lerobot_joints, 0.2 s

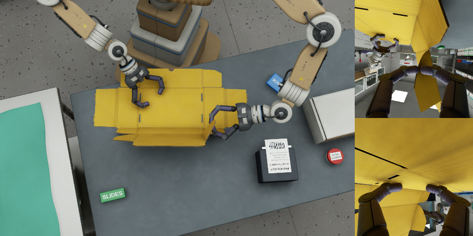R joints 69 0 -113 76 -10 -17 -7, 410 144 6, 31 71 -64, -92 39 0, 46, tips 0 -31 130, 0 32 131. L joints 67 74 -108 81 10 50 -18, 433 359 113, 44 -84 -33, 86 50 -13, 2, tips 0 21 129, 0 2 130. Torso joints 516. Base. Camera 726 375 1280, -22 -10 -97, -40 92 0
{"right_j1.pos": 69.2, "right_j2.pos": -0.2, "right_j3.pos": -112.7, "right_j4.pos": 75.6, "right_j5.pos": -9.9, "right_j6.pos": -17.3, "right_j7.pos": -6.6, "right_grip.pos": 37, "right_thumb_x.pos": 0.0, "right_thumb_y.pos": -31.0, "right_thumb_z.pos": 130.2, "right_index_x.pos": 0.0, "right_index_y.pos": 31.7, "right_index_z.pos": 130.5, "left_j1.pos": 67.0, "left_j2.pos": 74.3, "left_j3.pos": -107.7, "left_j4.pos": 80.7, "left_j5.pos": 10.1, "left_j6.pos": 50.5, "left_j7.pos": -17.5, "left_grip.pos": 1, "left_thumb_x.pos": 0.0, "left_thumb_y.pos": 20.7, "left_thumb_z.pos": 128.5, "left_index_x.pos": 0.0, "left_index_y.pos": 2.3, "left_index_z.pos": 130.3, "t1.pos": 516.3, "forward.pos": 0.0, "left.pos": 0.0, "turn_left.pos": 0.0}

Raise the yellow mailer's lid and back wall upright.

{"right_j1.pos": 68.4, "right_j2.pos": -0.7, "right_j3.pos": -113.3, "right_j4.pos": 74.5, "right_j5.pos": -9.7, "right_j6.pos": -17.0, "right_j7.pos": -7.1, "right_grip.pos": 44, "right_thumb_x.pos": 0.0, "right_thumb_y.pos": -32.7, "right_thumb_z.pos": 132.1, "right_index_x.pos": 0.0, "right_index_y.pos": 39.4, "right_index_z.pos": 133.7, "left_j1.pos": 73.2, "left_j2.pos": 75.1, "left_j3.pos": -113.0, "left_j4.pos": 83.3, "left_j5.pos": 4.2, "left_j6.pos": 51.2, "left_j7.pos": -30.8, "left_grip.pos": 0, "left_thumb_x.pos": 0.0, "left_thumb_y.pos": 13.5, "left_thumb_z.pos": 127.0, "left_index_x.pos": 0.0, "left_index_y.pos": 14.5, "left_index_z.pos": 118.6, "t1.pos": 515.8, "forward.pos": 0.0, "left.pos": 0.0, "turn_left.pos": 0.0}
